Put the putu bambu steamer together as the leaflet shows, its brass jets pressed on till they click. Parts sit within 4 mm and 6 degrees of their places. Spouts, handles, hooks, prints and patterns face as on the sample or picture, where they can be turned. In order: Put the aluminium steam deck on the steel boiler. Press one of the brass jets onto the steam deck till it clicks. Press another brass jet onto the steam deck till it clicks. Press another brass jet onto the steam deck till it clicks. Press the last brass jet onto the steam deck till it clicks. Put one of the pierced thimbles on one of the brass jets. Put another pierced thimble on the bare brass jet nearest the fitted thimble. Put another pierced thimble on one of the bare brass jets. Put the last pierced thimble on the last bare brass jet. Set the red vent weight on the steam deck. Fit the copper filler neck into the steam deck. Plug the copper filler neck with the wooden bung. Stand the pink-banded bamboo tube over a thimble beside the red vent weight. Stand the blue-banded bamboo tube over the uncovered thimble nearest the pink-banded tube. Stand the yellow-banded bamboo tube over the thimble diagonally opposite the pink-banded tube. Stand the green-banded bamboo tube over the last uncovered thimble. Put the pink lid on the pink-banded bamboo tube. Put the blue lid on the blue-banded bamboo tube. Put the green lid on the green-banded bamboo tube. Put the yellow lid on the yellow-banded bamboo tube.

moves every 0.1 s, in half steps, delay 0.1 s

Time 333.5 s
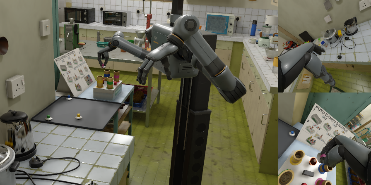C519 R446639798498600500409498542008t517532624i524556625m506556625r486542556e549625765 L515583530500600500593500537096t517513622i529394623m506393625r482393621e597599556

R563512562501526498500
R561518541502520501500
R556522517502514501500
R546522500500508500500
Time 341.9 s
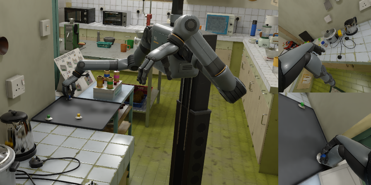C519 R391686756498600499414498449010t517531624i524557626m506557626r487540567e499627761 L516583530500600500593500537096t517513622i529394623m506393625r482393621e597599556

Rt501514496i500494497m500495497r500500497
R500496500t502518494i499492496m500493496
R501480498i499492497r500500497
R506464501t502517495i499491497m500491496r500500497
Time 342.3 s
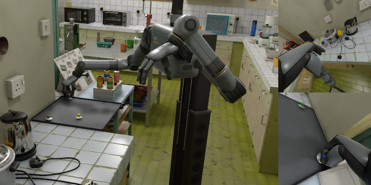C519 R391686756498600499414498449008t517533623i524556625m506557625r487540564e499627761 L515583530500600500593500537096t517513622i529394623m506393625r482393621e597599556

R530452511500504500500t502516495i499490497r500500497
R556446522498510499500r500500497
R567444536498514499500
R572446546500518500500r500500497
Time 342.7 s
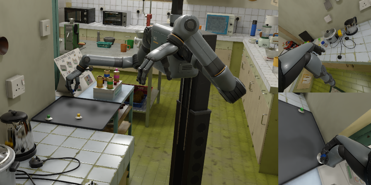C519 R399675760498600499412498453007t517533623i524556625m506557625r487540561e507626766 L515583530500600500593500537096t517513622i529394623m506393625r482393621e597599556

R571450552500520500500
R570454556498520499500
R569454558498520499500r500501499
R568456560501520498500
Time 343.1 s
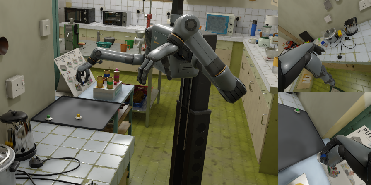C519 R415664772498600499406497467007t517533623i524556625m506557625r487540558e524624771 L515583530500600500593500537096t517513622i529394623m506393625r482393621e597599556

R568458564501522498500
R567460566500522500500m500492496r500501499e558492497
R567460566498522499500
R566462565499522497500
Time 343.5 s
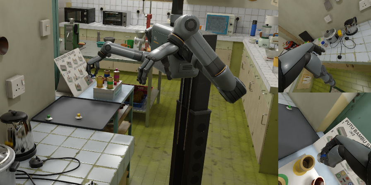C519 R430655786497600500402497483007t517533623i524556625m506557625r487542557e539621772 L516583530500600500593500537096t517513622i529394623m506393625r482393621e597599556

R564464569501524498500
R562468573500524500500
R560470574500524500500
R555476574501524498500
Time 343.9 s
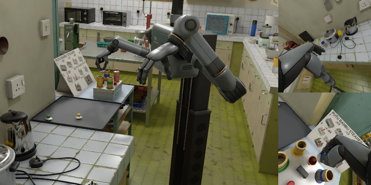C519 R444647801497600500400497500007t517533623i524556625m506557625r487542557e549619772 L516583530500600500593500537096t517513622i529394623m506393625r482393621e597599556

R539486560501518498500
R520498544500514500500
R505506528
R497510516500504500500
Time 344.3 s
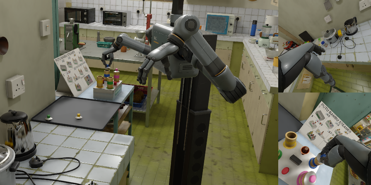C519 R451645813498600500401498514007t517533623i524556625m506557625r487542557e553617771 L516583530500600500593500537096t517513622i529394623m506393625r482393621e597599556

R494508508 L500500500
R494508504503502499500
hold
R500500500 L500500500
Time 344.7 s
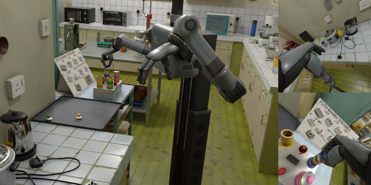C519 R450647815498600501401498515007t517533623i524556625m506557625r487542557e552617772 L516583530500600500593500537096t517513622i529394623m506393625r482393621e597599556

hold
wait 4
R500502500499500502500
R500506500498500506500
R500510500
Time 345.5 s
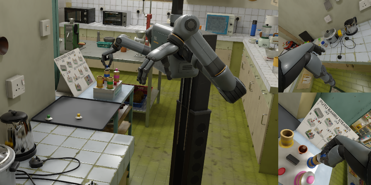C519 R450647815498600501401498515007t517533623i524556625m506557625r487542557e552617771 L516583530500600500593500537096t517513622i529394623m506393625r482393621e597599556

R500510500499500502500
R498510499
R497510501
R499510502
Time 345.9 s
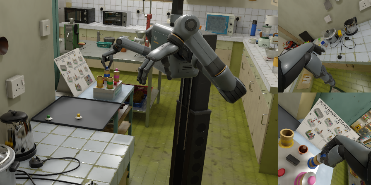C519 R450649815496600500401496515007t517533623i524556625m506557625r487542557e552618770 L516583530500600500593500537096t517513622i529394623m506393625r482393621e597599556

R500510500
R501508498
hold
hold
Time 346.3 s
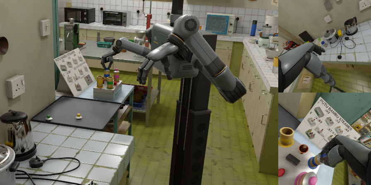C519 R450651815495600500401495515007t517533623i524556625m506557625r487542557e552619770 L516583530500600500593500537096t517513622i529394623m506393625r482393621e597599556

Rt502508498i500495498m500496498
Rt500501500i500499500m500499500
Rt500499500i500501500m500501500
Rt500499500i500502500m500502500
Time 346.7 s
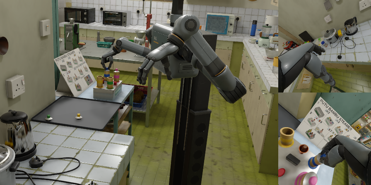C519 R450651815495600500401496515010t517531624i524557625m506558625r487542557e552619770 L516583530500600500593500537096t517513622i529394623m506393625r482393621e597599556

Rt500498500i500502500m500502500
Rt500498500i500503500m500503500
Rt500491499i501512499m500510499r500499504
Rt500490499i501513499m500512499r500499505
Rt500493500r500500506
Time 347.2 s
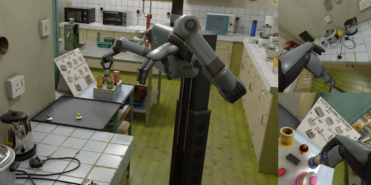C519 R450651815496600500401496515017t517528624i525561625m506562625r487542557e552619770 L516583530500600500593500537096t517513622i529394623m506393625r482393621e597599556

Rt500498500m500504500r500499506
Ri500501500
Rr500499503
R497490497
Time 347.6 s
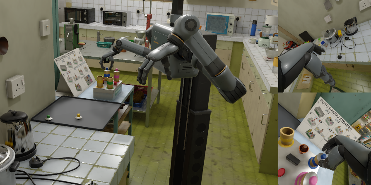C519 R450651815496600500401496515034t517521623i526572624m506571624r487540565e552619770 L516583530500600500593500537096t517513622i529394623m506393625r482393621e597599556

R492474488500498500500r500500501
R483462469500496500500
R469460441500492500500
R457470418500490500500
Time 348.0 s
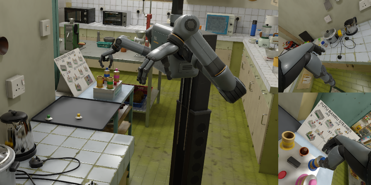C519 R448646812495600500401496514033t517522623i526572624m506571624r487540566e552618771 L516583530500600500593500537096t517513622i529394623m506393625r482393621e597599556

R451482407500488500500
R450492404500488500500
R450496404500488500500 L500500500
R452502405500488500500
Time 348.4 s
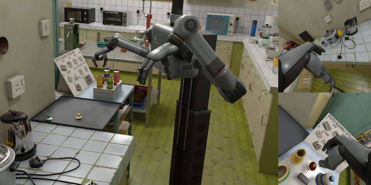C519 R438642792496600500400496505033t517522623i526572624m506571624r487540567e547620771 L516583530500600500593500537096t517513622i529394623m506393625r482393621e597599556

R451506402500488500500
R451508402500488500500
R450510404500488500500
R452512405500488500500
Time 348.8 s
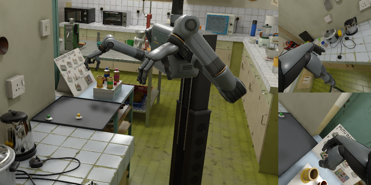C519 R427642771496600500400496496033t517522623i526572624m506571624r487540567e539623771 L516583530500600500593500537096t517513622i529394623m506393625r482393621e597599556

R452514405500488500500
R451516407500488500500
R451518407500488500500
R452520403498488499500
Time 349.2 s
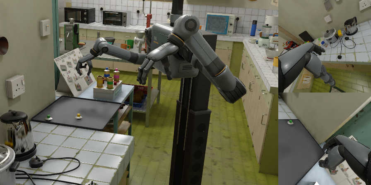C519 R417646750497600500401497487033t517522623i526572624m506571624r487540567e526625770 L516583530500600500593500537096t517513622i529394623m506393625r482393621e597599556

R452522405498488499500
R452524405500488500500
R452524405500488500500
R452526405499488502500
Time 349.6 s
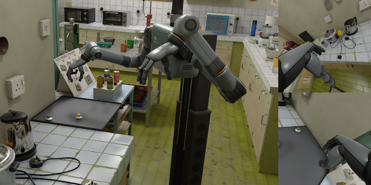C519 R406650729498600500402498478033t517522623i526572624m506571624r487540567e512628765 L516583530500600500593500537096t517513622i529394623m506393625r482393621e597599556

R453528408499488502500
R454530409500488500500
R454532409500488500500
R453536408499490502500
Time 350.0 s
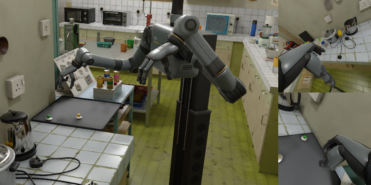C519 R396657708498600500405498470033t517522623i526572624m506571624r487540567e498630756 L516583530500600500593500537096t517513622i529394623m506393625r482393621e597599556

R454538410499490502500
R455542413500488500500
R457548414500488500500
R462552422497490501500
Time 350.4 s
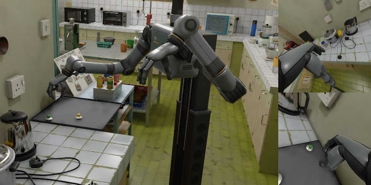C519 R386665689499600500408499462033t517522623i526572624m506571624r487540567e486630743 L516583530500600500593500537096t517513622i529394623m506393625r482393621e597599556

R468554438497492501500
R477548457
R488538477500498500500
R498526490
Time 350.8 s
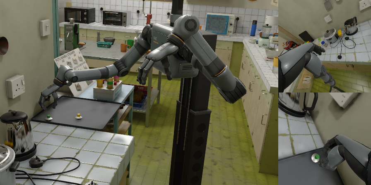C519 R379676674499600499410499456033t517522623i526571624m506571624r487540567e479629731 L515583530500600500593500537096t517513622i529394623m506393625r482393621e597599556

R500516500499500502500
R500510500
hold
hold
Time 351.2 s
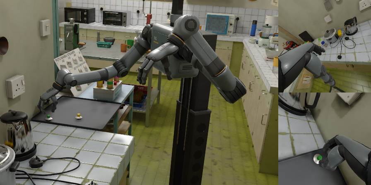C519 R378680673498600499410498456033t517522623i526571624m506571624r487540567e478629729 L516583530500600500593500537096t517513622i529394623m506393625r482393621e597599556

hold
hold
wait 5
R502512501t500504500i500496500m500496500
R503526499
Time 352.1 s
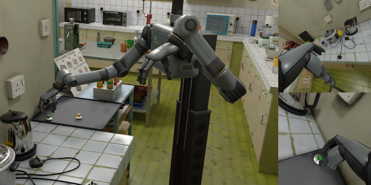C519 R378680673498600499410498456033t517522623i526571624m506571624r487540567e478629729 L516583530500600500593500537096t517513622i529394623m506393625r482393621e597599556

R503530499i500496500m500496500
R500524500t500503500i500496500m500496500
R499514502t500503500i500496500m500496500
Rt500503500i500496500m500496500
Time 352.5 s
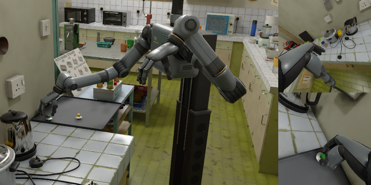C519 R378686673499600499410498456024t517526623i525567624m506566624r487540567e479630727 L516583530500600500593500537096t517513622i529394623m506393625r482393621e597599556

Rt500503500i500496500m500496500
Rt500503500i500496500m500496500
Rt500503500i500496500m500496500
Rt500504500i500496500m500496500
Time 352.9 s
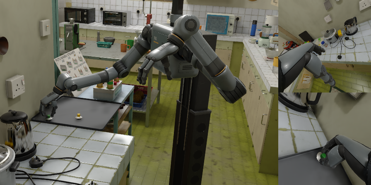C519 R378686673498600499410498456016t517529623i525562624m506561624r487540567e479630727 L516583530500600500593500537096t517513622i529394623m506393625r482393621e597599556

Ri500495500m500496500
R501496503t500501500i500495500m500495500
R500482511i500499500m500499500
R503468523t501507498i500498499m500498499r500500499
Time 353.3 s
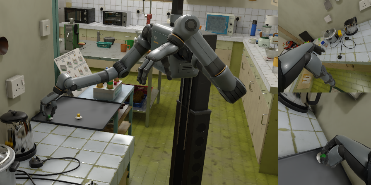C519 R378686673498600499410498456011t517531624i524558625m506557625r487540567e479630727 L516583530500600500593500537096t517513622i529394623m506393625r482393621e597599556

R517456547t501514496i500496498m500497498r500500497
R536450568499502497500t502517495i499493497m500494497
R548452580r500500497 L501498503
R555454585500502500500i499491497m500493497r500500497
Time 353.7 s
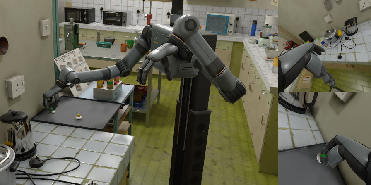C519 R382677682499600499410498456008t517533623i525559625m506557625r487540564e483631737 L515583530500600500593500537096t517513622i529394623m506393625r482393621e597599556

R559456586500502500500r500500497
R562460583r500500497
R563462582501502498500r500500497
R564462584
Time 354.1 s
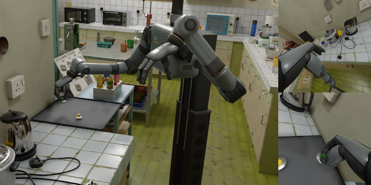C519 R395668701498600499409498458008t517533623i525558625m506557624r487540561e496631753 L515583530500600500593500537096t517513622i529394623m506393625r482393621e597599556

R564464584501502498500r500501498 L502500501
R566466585
R567466583498504499500
R568468584r500501499
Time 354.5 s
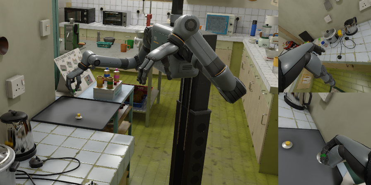C519 R408660719498600500409498459008t517533623i525558625m506557624r487541558e512627767 L516583530500600500593500537096t517513622i529394623m506393625r482393621e597599556

R568468584501502498500
R568470584501502498500
R569472582r500501499
R571472583500502500500 L498500499
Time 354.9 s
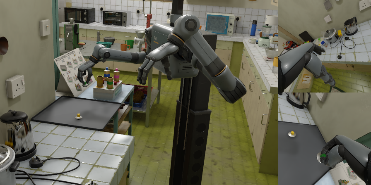C519 R423653737498600499408498461008t517533623i525558625m506557624r487542557e530620775 L516583530500600500593500537096t517513622i529394623m506393625r482393621e597599556

R573474584501504498500
R574476582
R574478580500502500500
R575480578500502500500e579476479
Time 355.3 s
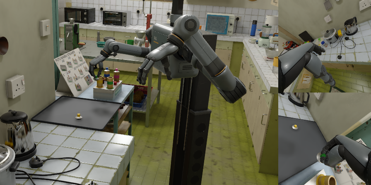C519 R439647755498600500407498462008t517533623i525558625m506557624r486543556e549613777 L515583530500600500593500537096t517513622i529394623m506393625r482393621e597599556

R571488568e565490469
R563494556501502498500e550508460
R548502536e533514464 L500500500
R530508517e517520470
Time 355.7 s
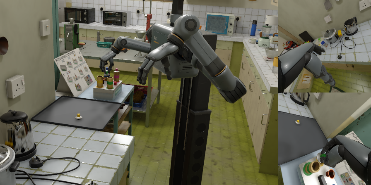C519 R454644770498600500407498463008t517533623i525558625m506557624r486543556e564610770 L516583530500600500593500537096t517513622i529394623m506393625r482393621e597599556

R517510507e507522475 L500500500
R506508501e500520480
R501506498
hold
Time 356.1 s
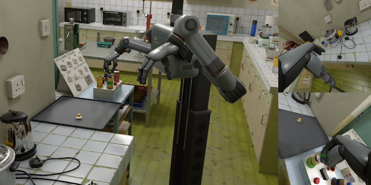C519 R459646773498600500407498464008t517533623i525558625m506557624r486543556e567615764 L516583530500600500593500537096t517513622i529394623m506393625r482393621e597599556

R501500503
hold
hold
hold
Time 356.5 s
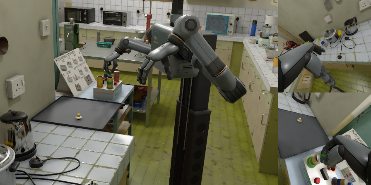C519 R459646773498600500407499464008t517533623i525558625m506557624r486543556e567615764 L516583530500600500593500537096t517513622i529394623m506393625r482393621e597599556

L498500499
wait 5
R501500498
hold
hold
